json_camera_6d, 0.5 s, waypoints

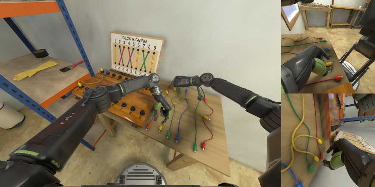R 259 -59 707, -1 3 100, -100 -5 -1, 15, tips 15 25 124, 15 68 125, 6 43 74, -10 40 66, -21 39 60. L 101 143 502, -28 95 13, -91 -31 28, 15, tips 15 -26 124, 15 -68 126, 6 -43 74, -10 -40 66, -21 -39 59. Base. Head 0 46. Camera 526, 0 -69 -72
{"right": {"position": [0.259, -0.059, 0.707], "rotation": [-0.049, 0.998, -0.026, -0.999, -0.049, -0.009], "gripper": 0.015, "thumb": [0.015, 0.025, 0.124], "index": [0.015, 0.068, 0.125], "middle": [0.006, 0.043, 0.074], "ring": [-0.010, 0.040, 0.066], "little": [-0.021, 0.039, 0.060]}, "left": {"position": [0.101, 0.143, 0.502], "rotation": [-0.306, 0.041, -0.951, -0.909, -0.310, 0.279], "gripper": 0.015, "thumb": [0.015, -0.026, 0.124], "index": [0.015, -0.068, 0.126], "middle": [0.006, -0.043, 0.074], "ring": [-0.010, -0.040, 0.066], "little": [-0.021, -0.039, 0.059]}, "base": [0.000, 0.000, 0.000], "head": [-0.001, 0.800]}

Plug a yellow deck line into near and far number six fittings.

{"right": {"position": [0.279, -0.055, 0.725], "rotation": [0.004, 1.000, 0.000, -1.000, 0.004, -0.006], "gripper": 0.015, "thumb": [0.015, 0.025, 0.124], "index": [0.015, 0.068, 0.125], "middle": [0.006, 0.043, 0.074], "ring": [-0.010, 0.040, 0.065], "little": [-0.021, 0.039, 0.059]}, "left": {"position": [0.105, 0.153, 0.512], "rotation": [-0.320, -0.003, -0.948, -0.900, -0.313, 0.304], "gripper": 0.014, "thumb": [0.015, -0.025, 0.125], "index": [0.015, -0.068, 0.126], "middle": [0.006, -0.044, 0.074], "ring": [-0.010, -0.040, 0.066], "little": [-0.021, -0.039, 0.059]}, "base": [0.000, 0.000, 0.000], "head": [-0.001, 0.800]}
